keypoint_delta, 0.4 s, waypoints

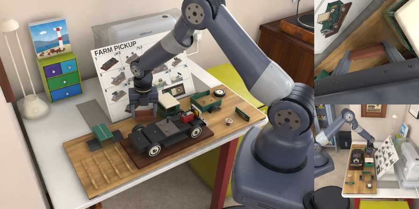R -54 774 936, 0 100 1, 99 0 12, 74. Camera 822, 0 61 79, 100 0 0

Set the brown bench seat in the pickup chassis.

R515453476521500471479500529
